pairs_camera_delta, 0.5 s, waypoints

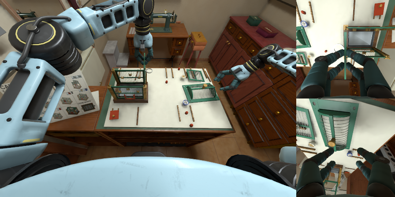R 441 -87 600, -45 48 75, 19 87 -45, 54, tips 18 -35 131, 19 35 131, -19 35 131, -19 -34 131. L -20 -202 519, 1 54 84, -100 0 2, 0, tips 19 6 130, 19 -8 130, -19 -8 130, -19 6 130. Base. Head 0 57. Camera 637, 0 -54 -84

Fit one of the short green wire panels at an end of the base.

R: position x=+0 y=+0 z=+0 grip=-1 thumb thumb_x=+0 thumb_y=-1 thumb_z=+0 index index_x=+0 index_y=+1 index_z=+0 middle middle_x=+0 middle_y=+0 middle_z=+0 ring ring_x=+0 ring_y=+0 ring_z=+0 | L: position x=+1 y=+35 z=+55 thumb thumb_x=+0 thumb_y=-27 thumb_z=-18 index index_x=+0 index_y=+41 index_z=-39 middle middle_x=+0 middle_y=+41 middle_z=-37 ring ring_x=+0 ring_y=-40 ring_z=-36 | base forward=+0 left=+0 turn_left=+0.0
